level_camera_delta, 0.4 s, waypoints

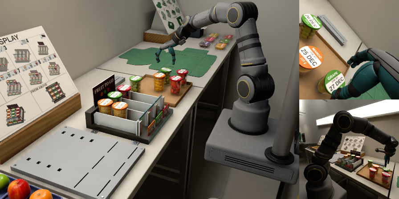R 86 474 1367, 0 100 0, -92 0 39, 65, tips 13 0 104, 18 78 105, 4 78 105. Base. Camera 1401, 1 45 89, 100 -2 0

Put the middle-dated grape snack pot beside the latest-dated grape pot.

R503545504500500500489t500506500i500495500m500495500 B500500500
